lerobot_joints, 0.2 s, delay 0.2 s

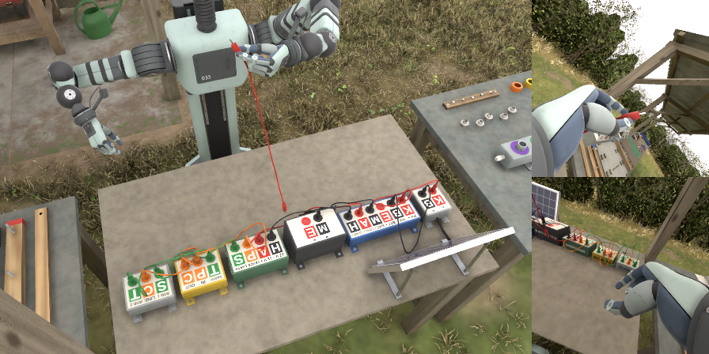R joints 136 109 87 126 84 -19 -46, 348 -366 256, 6 52 -85, 99 -11 0, 14, tips 13 21 104, 13 58 105, 5 36 62, -9 33 56. L joints 144 27 43 77 -38 -12 68, 537 -1 667, -24 -92 30, -97 25 0, 1, tips 12 -30 104, 13 -50 106, 5 -38 52, -8 -37 47. Torso joints 712. Base. Camera 1268 -175 1238, -56 17 -81, 30 95 0
{"right_j1.pos": 136.4, "right_j2.pos": 108.7, "right_j3.pos": 86.8, "right_j4.pos": 126.5, "right_j5.pos": 83.5, "right_j6.pos": -18.6, "right_j7.pos": -45.9, "right_grip.pos": 18, "right_thumb_x.pos": 12.7, "right_thumb_y.pos": 20.5, "right_thumb_z.pos": 104.2, "right_index_x.pos": 12.6, "right_index_y.pos": 58.4, "right_index_z.pos": 105.0, "right_middle_x.pos": 5.4, "right_middle_y.pos": 36.1, "right_middle_z.pos": 62.4, "right_ring_x.pos": -8.7, "right_ring_y.pos": 33.4, "right_ring_z.pos": 55.5, "left_j1.pos": 144.4, "left_j2.pos": 27.0, "left_j3.pos": 42.7, "left_j4.pos": 76.7, "left_j5.pos": -38.0, "left_j6.pos": -12.2, "left_j7.pos": 67.9, "left_grip.pos": 2, "left_thumb_x.pos": 11.5, "left_thumb_y.pos": -29.9, "left_thumb_z.pos": 104.2, "left_index_x.pos": 13.2, "left_index_y.pos": -49.5, "left_index_z.pos": 106.1, "left_middle_x.pos": 5.5, "left_middle_y.pos": -38.0, "left_middle_z.pos": 52.4, "left_ring_x.pos": -8.4, "left_ring_y.pos": -36.5, "left_ring_z.pos": 46.9, "t1.pos": 712.5, "forward.pos": 0.0, "left.pos": 0.0, "turn_left.pos": 0.0}

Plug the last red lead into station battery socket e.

{"right_j1.pos": 136.2, "right_j2.pos": 108.8, "right_j3.pos": 86.7, "right_j4.pos": 126.0, "right_j5.pos": 83.5, "right_j6.pos": -18.7, "right_j7.pos": -46.5, "right_grip.pos": 18, "right_thumb_x.pos": 12.8, "right_thumb_y.pos": 19.8, "right_thumb_z.pos": 104.5, "right_index_x.pos": 13.1, "right_index_y.pos": 58.4, "right_index_z.pos": 105.0, "right_middle_x.pos": 5.3, "right_middle_y.pos": 36.1, "right_middle_z.pos": 62.5, "right_ring_x.pos": -8.7, "right_ring_y.pos": 33.9, "right_ring_z.pos": 55.2, "left_j1.pos": 144.4, "left_j2.pos": 26.6, "left_j3.pos": 42.8, "left_j4.pos": 76.6, "left_j5.pos": -37.7, "left_j6.pos": -12.0, "left_j7.pos": 67.9, "left_grip.pos": 1, "left_thumb_x.pos": 14.1, "left_thumb_y.pos": -42.7, "left_thumb_z.pos": 99.6, "left_index_x.pos": 15.6, "left_index_y.pos": -36.3, "left_index_z.pos": 101.0, "left_middle_x.pos": 5.4, "left_middle_y.pos": -38.0, "left_middle_z.pos": 53.2, "left_ring_x.pos": -8.4, "left_ring_y.pos": -36.6, "left_ring_z.pos": 46.8, "t1.pos": 712.5, "forward.pos": 11.0, "left.pos": 89.6, "turn_left.pos": -11.3}
